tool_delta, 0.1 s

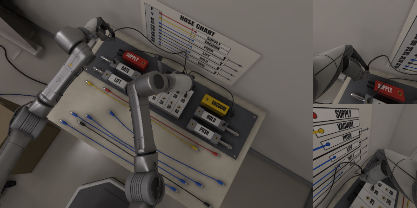R 109 917 342, 9 85 52, 98 2 -21, 0, tips 17 39 135, 17 62 135, 7 49 67, -11 46 61. L -187 916 516, 52 85 1, 8 -3 -100, 1, tips 16 -38 134, 18 -62 136, 7 -49 67, -11 -46 60. Base. Camera 1087, 0 97 23, 100 0 0

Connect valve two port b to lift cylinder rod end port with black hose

R486483512494510507499t501511496i502489496m500500500r500500500 L482534514504510497499t502489497i501511497m500500501r500500501 B500500500
